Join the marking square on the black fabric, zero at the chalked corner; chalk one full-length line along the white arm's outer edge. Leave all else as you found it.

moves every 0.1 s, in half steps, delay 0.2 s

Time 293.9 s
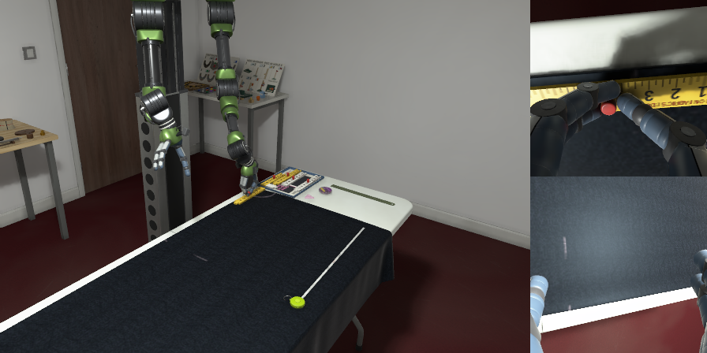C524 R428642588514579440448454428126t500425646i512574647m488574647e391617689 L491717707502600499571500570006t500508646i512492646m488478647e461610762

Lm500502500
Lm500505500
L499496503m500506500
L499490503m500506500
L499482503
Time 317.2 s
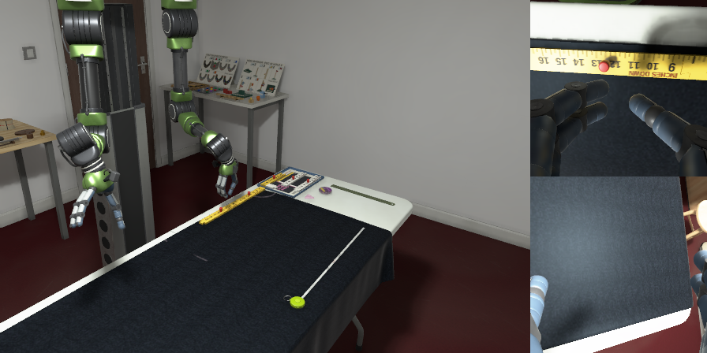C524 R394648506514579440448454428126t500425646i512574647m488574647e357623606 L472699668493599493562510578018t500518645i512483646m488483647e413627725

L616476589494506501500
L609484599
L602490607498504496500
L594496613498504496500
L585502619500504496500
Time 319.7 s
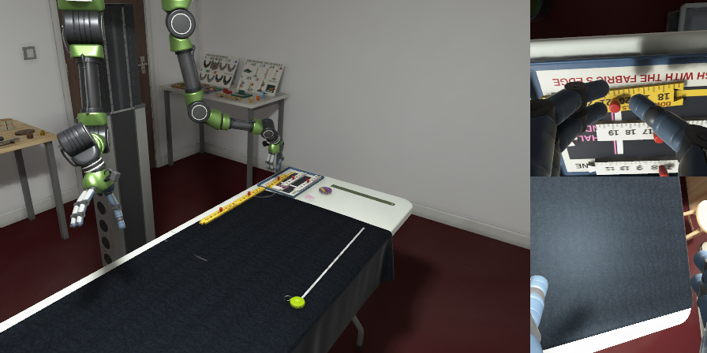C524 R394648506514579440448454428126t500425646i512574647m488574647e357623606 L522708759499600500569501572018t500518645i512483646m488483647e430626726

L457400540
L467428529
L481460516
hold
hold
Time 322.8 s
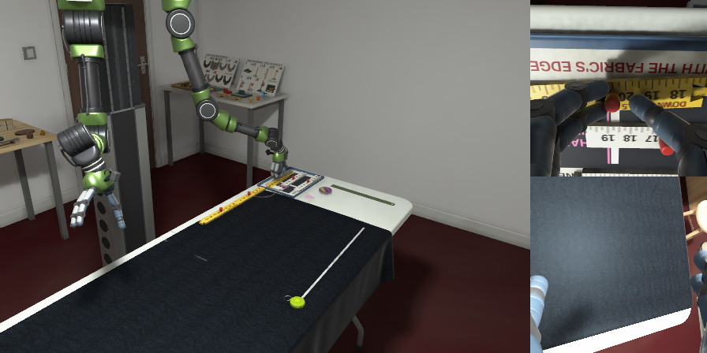C524 R394648506514579440448454428126t500425646i512574647m488574647e357623606 L528718755500600500564500577018t500518645i512483646m488483647e440624727

hold
Lt500496500i500504500m500505499
Lt500495500m500506499
Lt500495500i500505500m500506500
Lt500495500i500505500m500505500
Lt500495500i500505500m500505500
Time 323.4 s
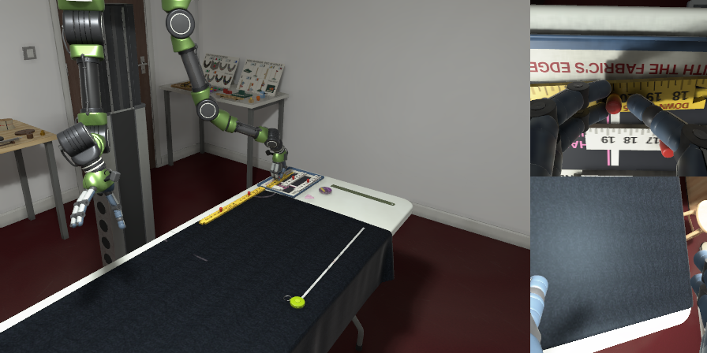C524 R394648506514579440448454428126t500425646i512574647m488574647e357623606 L528718755500600500564500577012t500515645i512485646m488486647e440624727

Lt500501500i500505500m500500499
Lt500501499i500505500m500500499
Li500505500
Lt500495499i500501499m500504499
Lt500492498i500501499m500505499
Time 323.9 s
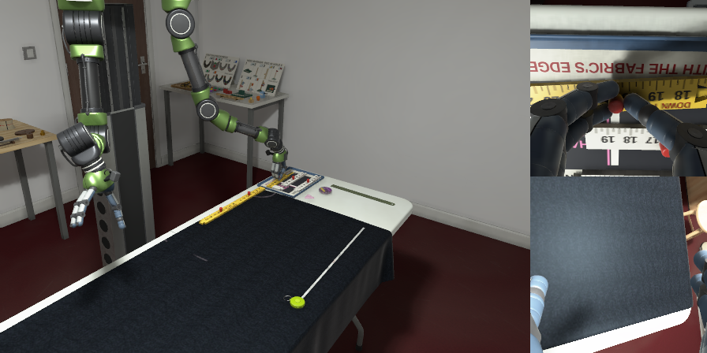C524 R394648506514579440448454428126t500425646i512574647m488574647e357623606 L528718755500600500564500577006t500513646i512492647m488488647e440624727

Lt500493498i500501498
Lt500495498i500502498m500506498
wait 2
Li500502500
L498492501
L498484501
L498468501
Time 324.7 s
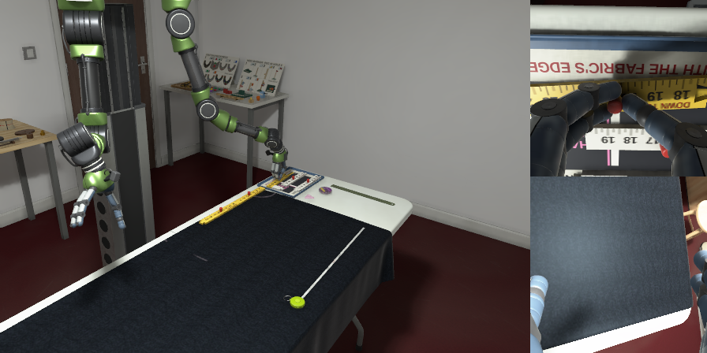C524 R394648506514579440448454428126t500425646i512574647m488574647e357623606 L528718755500600500564500577003t500511645i512494645m488488647e440624727

L498454501
L498438501
L498432501
L500448500t500495498m500508497
L498470501t500494498
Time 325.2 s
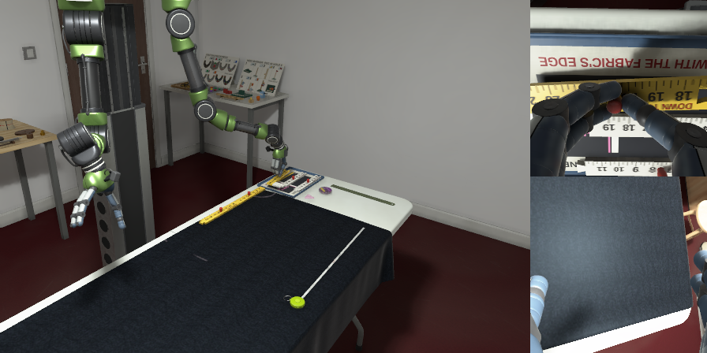C524 R394648506514579440448454428126t500425646i512574647m488574647e357623606 L528710755500600500564500577002t500511645i512494646m488488647e436625726

Li500503499
Lm500508497
hold
Li500502499
L499498489
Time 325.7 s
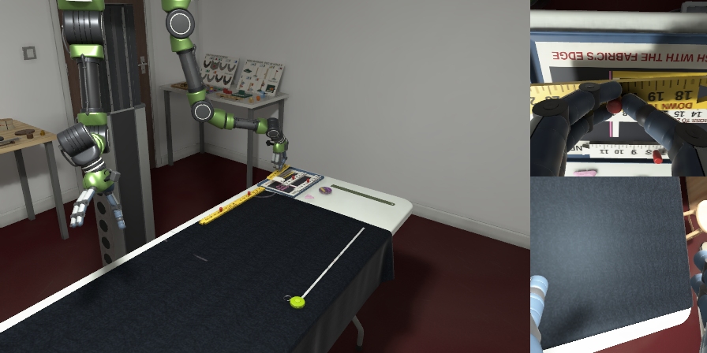C524 R394648506514579440448454428126t500425646i512574647m488574647e357623606 L528705755500600500564500577002t500510645i512494646m488489647e435625726

L501496469500502500500
L502494439
L503496412
L498496390498502501500
L496498376
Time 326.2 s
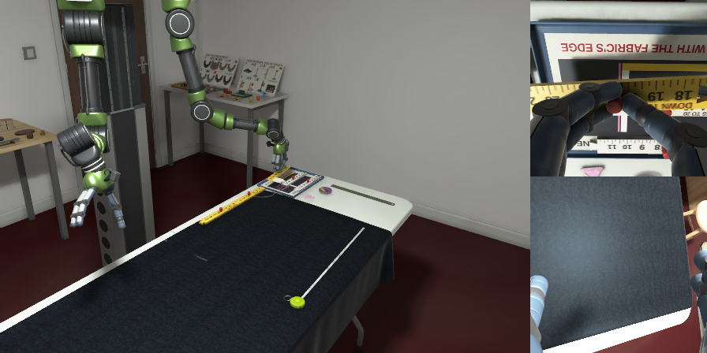C524 R394648506514579440448454428126t500425646i512574647m488574647e357623606 L528705749500600500565500576002t500510645i512494646m488489647e434625725

L490498367497502499500
L486498363497502499500
L479500364496502502500
L473498364496502502500
L467498365i500501499m500509496
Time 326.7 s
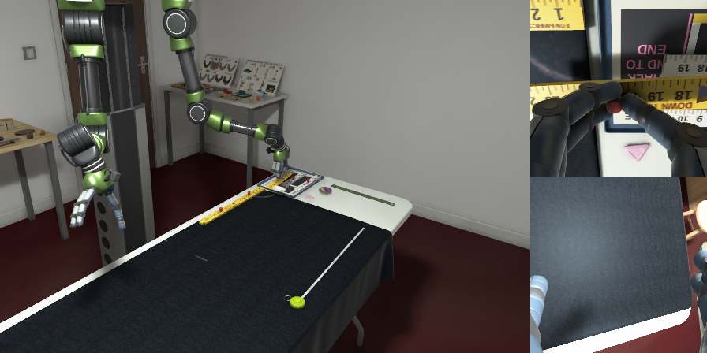C524 R394648506514579440448454428126t500425646i512574647m488574647e357623606 L527705720500600499566501575002t500510645i512494646m488489647e433626720

L460498366498502501500
L455500369498502501500
L450500371
L442498375496502502500
L437498377
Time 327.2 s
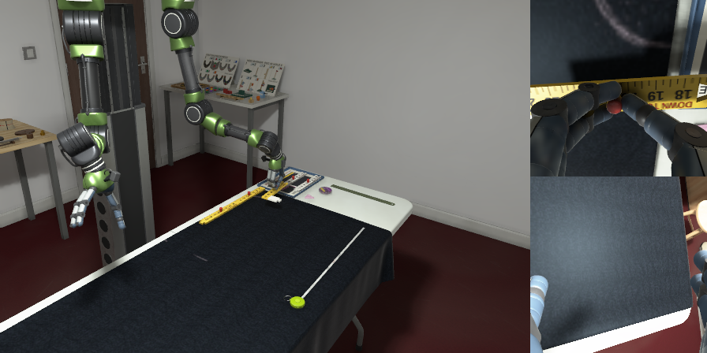C524 R394648506514579440448454428126t500425646i512574647m488574647e357623606 L520705695499600499567501574002t500510645i512494646m488489647e432625716

L430498381496502502500
L423498384
L418498388
L411498392498502501500
L405498399
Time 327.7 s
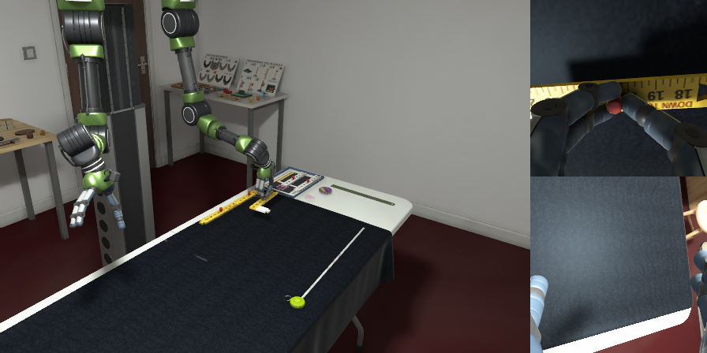C524 R394648506514579440448454428126t500425646i512574647m488574647e357623606 L507705669499600498568502574002t500510645i512494646m488489647e431625710

L401498403497502504500
L395498410497502504500
L389498416
L383500423
L380500429496502502500
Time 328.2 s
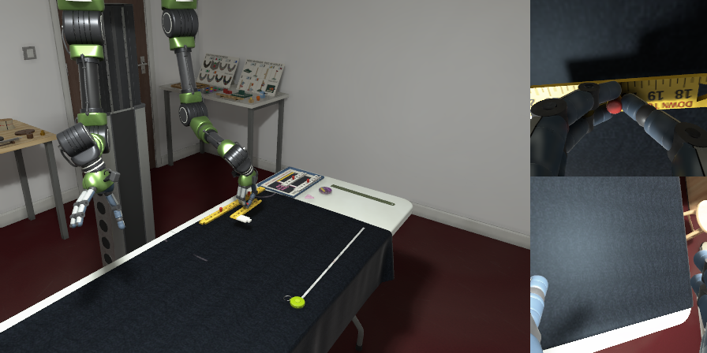C524 R394648506514579440448454428126t500425646i512574647m488574647e357623606 L488705648499600497568503573002t500510645i512493646m488489647e428625705

L377498437
L374498445
L377500455499502503500
L383502465499504503500
L402510476
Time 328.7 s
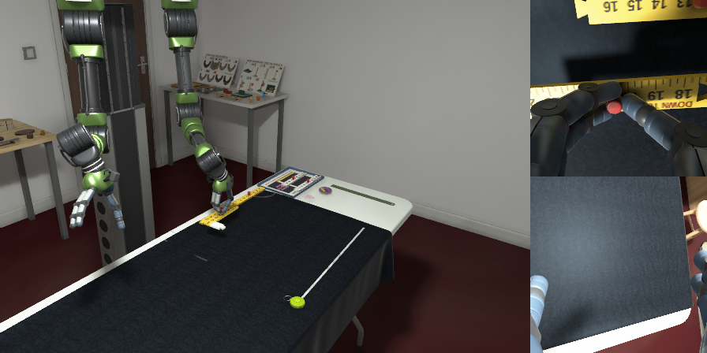C524 R394648506514579440448454428126t500425646i512574647m488574647e357623606 L463705634499600496569504572002t500510645i512493646m488489647e423625702

L426518484
L452520492
L474514497
hold
hold
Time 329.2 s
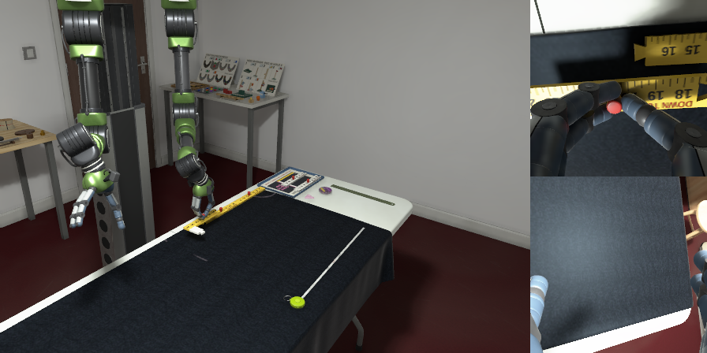C524 R394648506514579440448454428126t500425646i512574647m488574647e357623606 L446708629498600496570504571002t500510645i512493646m488489647e419624700

L499498503498500501500
hold
hold
L476508491
L452518483500502500500
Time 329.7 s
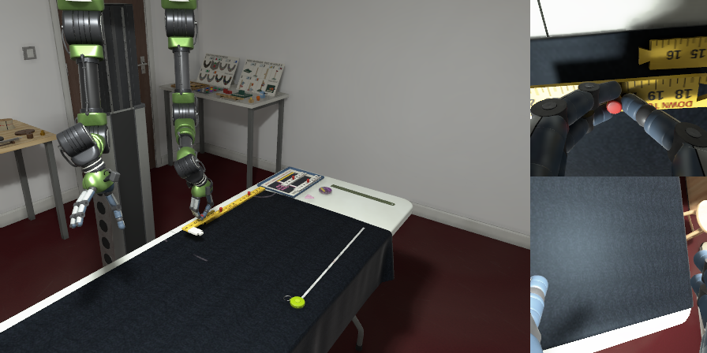C524 R394648506514579440448454428126t500425646i512574647m488574647e357623606 L445708629497600496570505571002t500510645i512493646m488489647e419624700

L434526474501504502500
L434530474
L445526477500504500500
L460520486500502500500
L477512493
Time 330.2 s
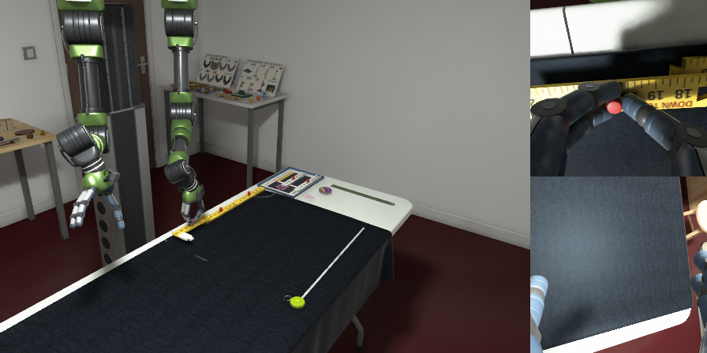C524 R394648505514579440448454428126t500425646i512574647m488574647e357623606 L435713624497600496572505570002t500510645i512493646m488489647e417623693

hold
hold
hold
hold
hold
Lt500493497i500501500m500509496
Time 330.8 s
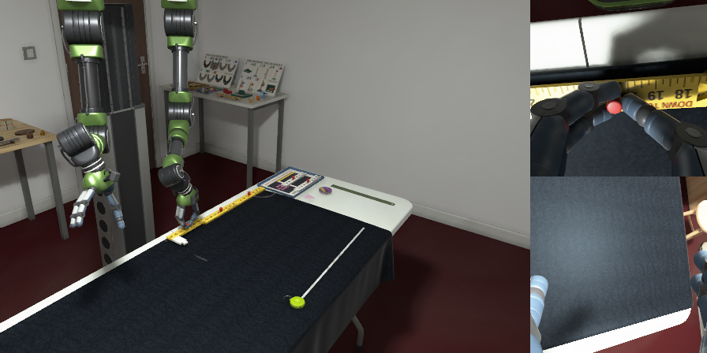C524 R394648506514579440448454428126t500425646i512574647m488574647e357623606 L432715623497600496572505569002t500510645i512493646m488489647e417622691

hold
hold
L500502500
L500504500502500499500
L498504501
L499504503
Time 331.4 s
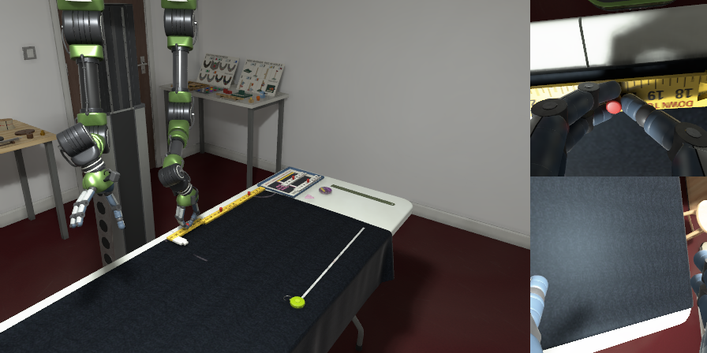C524 R394648506514579440448454428126t500425646i512574647m488574647e357623606 L432715623497600496572505569002t500510645i512493646m488489647e417622691

L498502501
L500502500
L503500501
L504500503
L503500505
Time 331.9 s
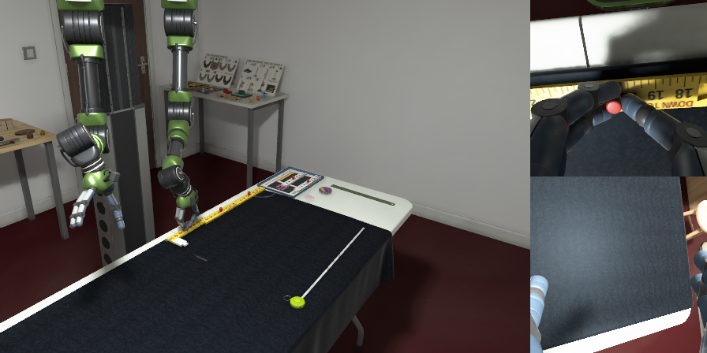C524 R394648506514579440448454428126t500425646i512574647m488574647e357623606 L432716622497600497572504569002t500510645i512493646m488489647e417621689

hold
L498500505
L497500504
L498500501
hold
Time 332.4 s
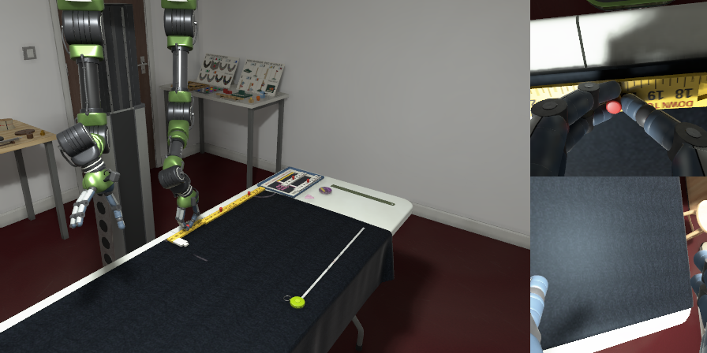C524 R394648506514579440448454428126t500425646i512574647m488574647e357623606 L432716623497600497572504569002t500510645i512493646m488489647e417621689

hold
hold
hold
L502482504
L504466505
L519450511
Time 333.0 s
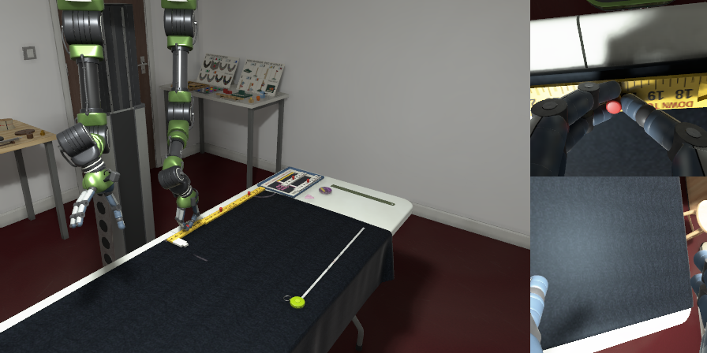C524 R394648506514579440448454428126t500425646i512574647m488574647e357623606 L432716622497600497572504569002t500510645i512493646m488489647e417621689

L534446519
L550458527
L559476532
L558490530
L547496524
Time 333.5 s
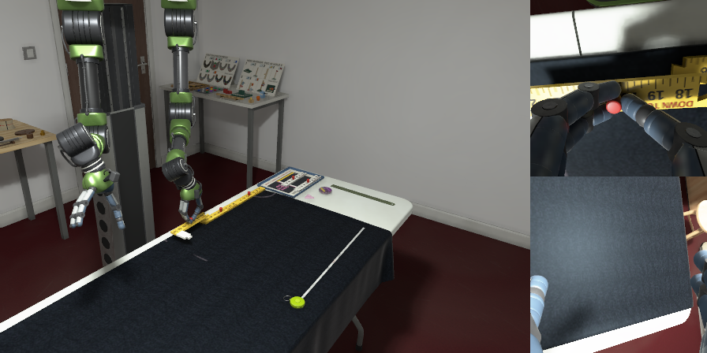C524 R394648506514579440448454428126t500425646i512574647m488574647e357623606 L437708625497600497572504569002t500510645i512493646m488489647e418623696

L530498517
hold
hold
hold
L499498503
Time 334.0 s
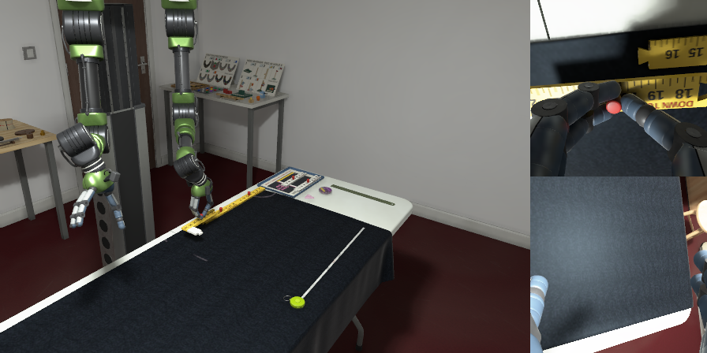C524 R394648506514579440448454428126t500425646i512574647m488574647e357623606 L445707629497600497572504569002t500510645i512493646m488489647e419624699

hold
L488504497
L464514486498500501500
L444524476496502502500
L433530472497502504500
L440530476
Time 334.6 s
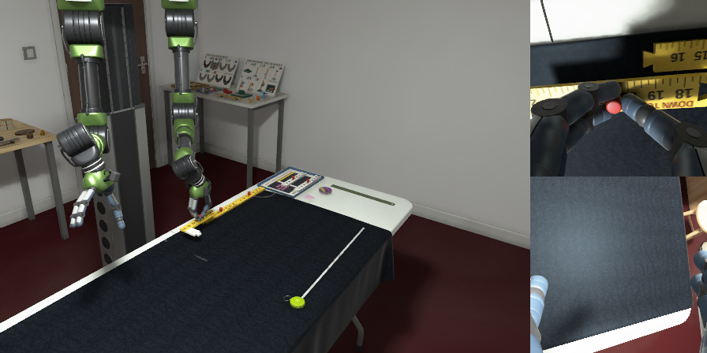C524 R394648506514579440448454428126t500425646i512574647m488574647e357623606 L443709628497600497572504569002t500510645i512493646m488489647e419624699

L453526480
L469520490
hold
L494504501
hold
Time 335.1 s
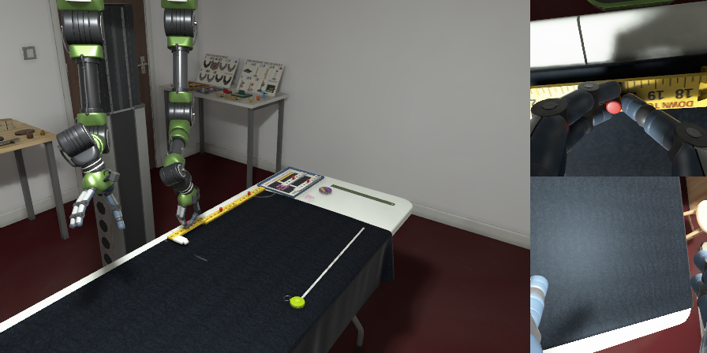C524 R394648505514579440448454428126t500425646i512574647m488574647e357623606 L432714623496600496572505569002t500510645i512493646m488489647e417622692

hold
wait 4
L501502502
L501504502498502501500
L499506503
hold
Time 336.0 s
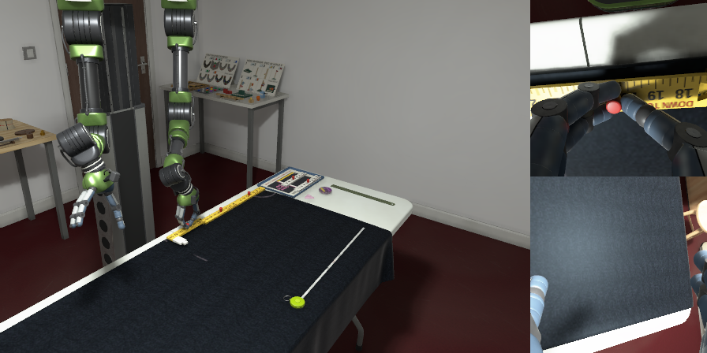C524 R394648506514579440448454428126t500425646i512574647m488574647e357623606 L432715623496600496572506569002t500510645i512493646m488489647e417622691

L498504501
L499502498
L501500497
L503500501
L504500505
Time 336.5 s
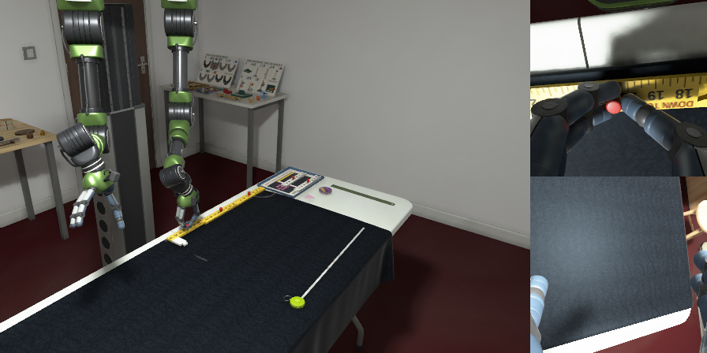C524 R394648506514579440448454428126t500425646i512574647m488574647e357623606 L432716622495600496573506568002t500510645i512493646m488489647e417622691

L502500508
L499500507
L495500504
L496500502
L498500501
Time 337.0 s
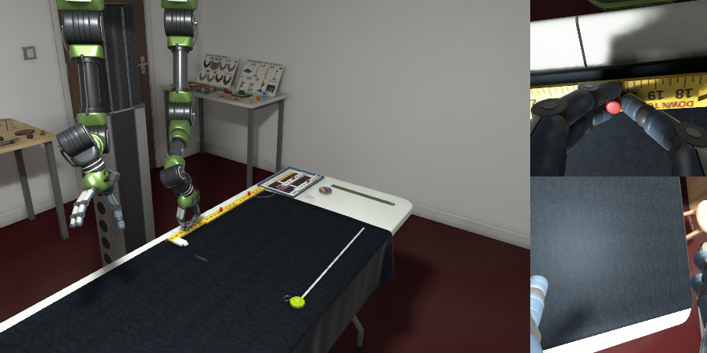C524 R394648506514579440448454428126t500425646i512574647m488574647e357623606 L432716623495600495573506568002t500510645i512493646m488489647e417622691

L500500500
hold
hold
hold
hold
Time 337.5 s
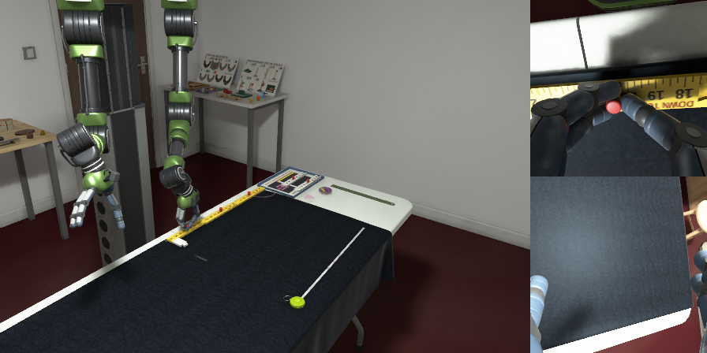C524 R394648506514579440448454428126t500425646i512574647m488574647e357623606 L432717623495600496573506568002t500510645i512493646m488489647e417622691

L501500502
L501504502
L501506502
L499506503
hold
L499500503t500496498m500507497
Lt500499499i500501500m500502499
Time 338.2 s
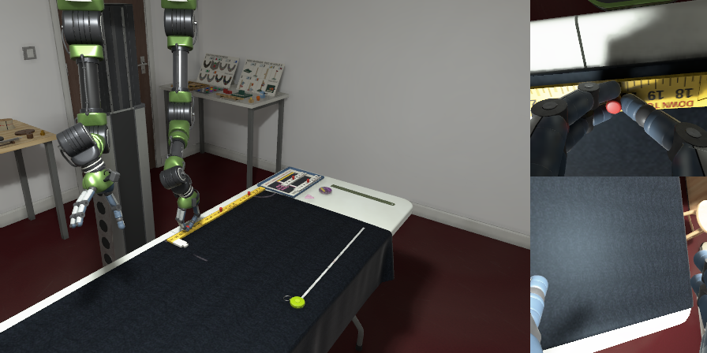C524 R394648506514579440448454428126t500425646i512574647m488574647e357623606 L432718623495600496573506568002t500510645i512493646m488489647e417622690

Lt500501500i500499500m500499500
Lt500502500i500497500m500498500
Lt500503500i500496500m500497500
Lt500504500i500495500m500496500
Lt500506501i500491501m500495500
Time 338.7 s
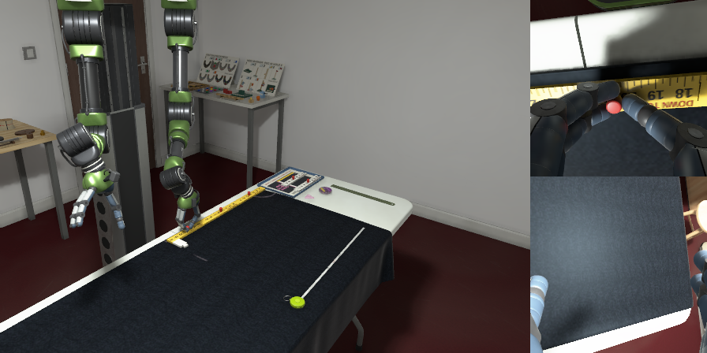C524 R394648506514579440448454428126t500425646i512574647m488574647e357623606 L432718622495600495573506568005t500512645i512492646m488487647e417622690

Lt500506501i500493501m500498500
Lt500506501
Li500499500
L499498503
L499492503
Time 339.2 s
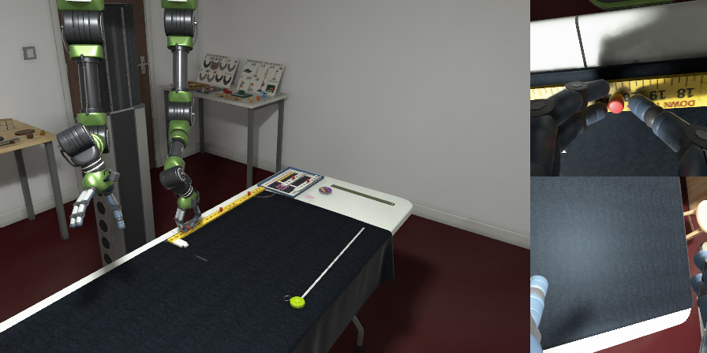C524 R394648506514579440448454428126t500425646i512574647m488574647e357623606 L432718622495600495573506568019t500519645i512483647m488483647e417622690

L499484503
L499468503t500499500
L501452502t500498500
L501442502
L499440503
L499454503t500499500
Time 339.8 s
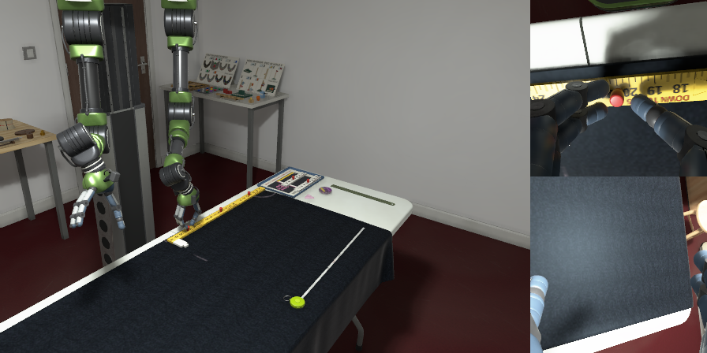C524 R394648506514579440448454428126t500425646i512574647m488574647e357623606 L432712622495600495573507568019t500519646i512483647m488483647e417623694

hold
hold
hold
hold
hold
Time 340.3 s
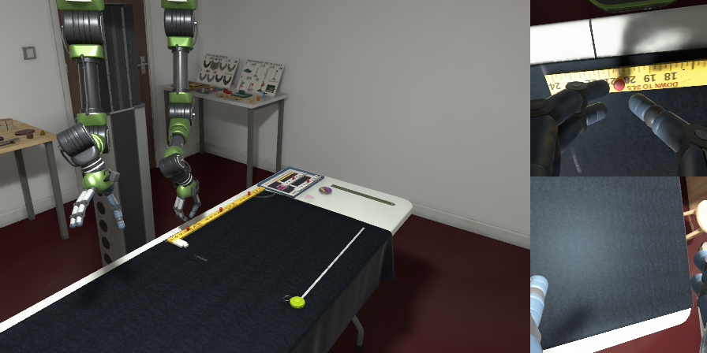C524 R394648506514579440448454428126t500425646i512574647m488574647e357623606 L432705623495600495573506568018t500518646i512483647m488483647e417623696

B506499500
B516497500
B527495500
B537493500
B545491500
B550491500
